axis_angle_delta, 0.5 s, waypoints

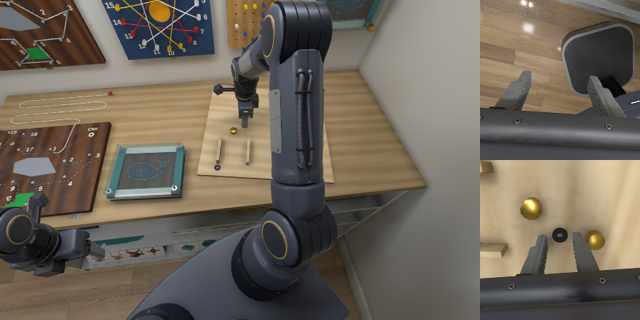R 484 -392 37, 0 0 -100, 84 -54 0, 32. L 312 199 122, 0 0 -100, -35 -94 0, 72. Base. Head -36 58. Camera 28 -41 691, 43 -31 -85, -59 -81 0

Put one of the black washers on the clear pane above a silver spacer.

right position: 0.0 0.0 -1.7
left position: 0.0 0.0 0.0; rotation: -0.28 -0.93 0.24 0.2
head: 0.1 -0.1
